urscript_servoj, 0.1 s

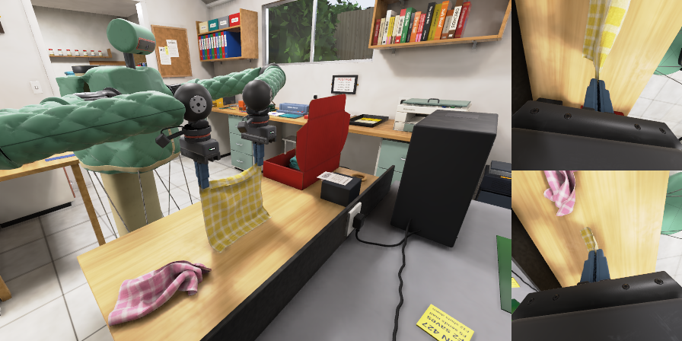R joints 90 69 -82 120 -87 97 -17, 652 -373 196, 0 0 -100, -93 36 0, 2. L joints 102 12 -97 93 100 -85 -31, 732 -172 194, 0 0 -100, -93 36 0, 2. Torso joints 576. Base. Camera 1003 -838 468, -36 85 -39, 92 38 -2
servoj([1.5639, 1.1967, -1.4277, 2.0885, -1.5149, 1.6856, -0.3049]) # right
rq_move(250) # right
servoj([1.7727, 0.2035, -1.6964, 1.6199, 1.7536, -1.4761, -0.5467]) # left
rq_move(250) # left
set_torso([0.576])
set_base([0.000, 0.000, 0.0000])

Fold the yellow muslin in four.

servoj([1.5589, 1.2013, -1.4289, 2.1003, -1.5181, 1.6808, -0.2976]) # right
rq_move(248) # right
servoj([1.7711, 0.2081, -1.6974, 1.6334, 1.7504, -1.4733, -0.5383]) # left
rq_move(248) # left
